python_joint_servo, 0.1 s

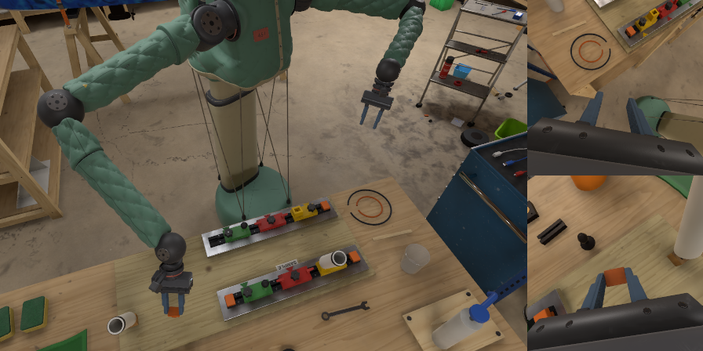R joints 36 88 -68 95 -135 45 80, 630 -841 84, 39 -40 -83, -72 -69 0, 35. L joints 67 58 -82 130 -107 59 0, 603 119 238, 16 -48 -86, -95 -32 0, 42. Torso joints 890. Base. Camera 1075 -866 1124, -48 43 -76, 67 74 -1
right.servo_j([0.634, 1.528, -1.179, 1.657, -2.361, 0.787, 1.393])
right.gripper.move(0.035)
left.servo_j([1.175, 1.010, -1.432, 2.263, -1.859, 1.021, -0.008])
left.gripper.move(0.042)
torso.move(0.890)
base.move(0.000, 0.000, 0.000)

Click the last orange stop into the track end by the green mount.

right.servo_j([0.623, 1.522, -1.171, 1.746, -2.425, 0.951, 1.628])
right.gripper.move(0.025)
left.servo_j([1.176, 1.008, -1.432, 2.262, -1.860, 1.022, -0.006])
